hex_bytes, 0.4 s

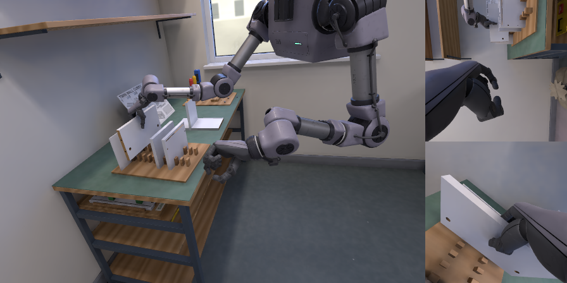R -406 431 1044, 0 100 0, -97 0 25, 10, tips 15 34 124, 21 59 126, 5 58 125, -12 56 121, -30 54 109. L -53 392 528, -70 57 -43, 63 21 -75, 6, tips 16 -31 108, 22 -62 110, 5 -43 74, -11 -40 66, -27 -38 59. Base. Camera 1417, -5 47 88, 99 11 0

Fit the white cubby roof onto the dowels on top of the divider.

6A68463CE6D97696FCFFF8008008008008008008008008008008008007FE7FC7FC800800800800800800EDF800800800800800800800800800800800800800800800800800800
